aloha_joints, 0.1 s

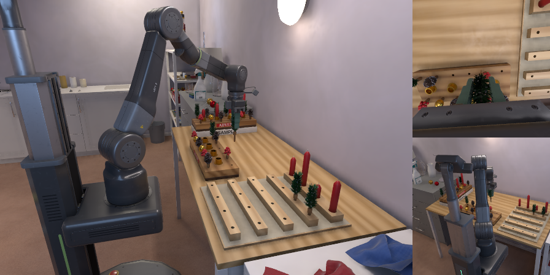R joints -32 35 78 0 67 32, 532 221 204, 0 0 -100, 0 -100 0, 30. Torso joints 410. Base. Camera 163 -826 550, 20 92 -35, 97 -22 -1
[-0.565, 0.602, 1.364, -0.003, 1.175, 0.561, 0.28, 0.410, 0.000, 0.000, 0.000]

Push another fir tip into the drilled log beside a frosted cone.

[-0.656, 0.632, 1.351, 0.002, 1.156, 0.650, 0.26, 0.410, 0.000, 0.000, 0.000]
